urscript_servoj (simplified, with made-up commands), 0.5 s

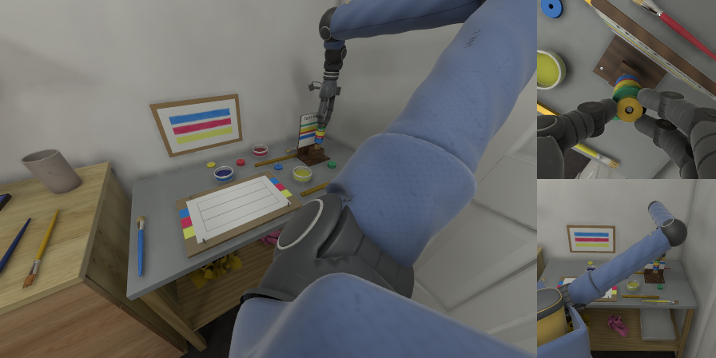R joints 34 132 -48 95 -80 33 162, 244 -937 206, 1 0 -100, -4 -100 0, 18, tips 0 -21 176, 15 21 178, -15 20 178. Torso joints 454. Base. Head -63 37. Camera 90 -86 504, 36 -71 -61, -89 -46 0
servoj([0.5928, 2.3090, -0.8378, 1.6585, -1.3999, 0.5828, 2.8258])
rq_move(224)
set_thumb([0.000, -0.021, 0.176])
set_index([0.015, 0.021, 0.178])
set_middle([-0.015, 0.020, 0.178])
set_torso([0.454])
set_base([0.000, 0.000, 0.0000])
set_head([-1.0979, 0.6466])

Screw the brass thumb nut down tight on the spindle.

servoj([0.4809, 2.3871, -0.8756, 1.6722, -1.2552, 0.6750, 2.2522])
rq_move(208)
set_thumb([0.000, -0.025, 0.177])
set_index([0.015, 0.026, 0.179])
set_middle([-0.015, 0.025, 0.178])
set_torso([0.455])
set_base([0.000, 0.000, 0.0002])
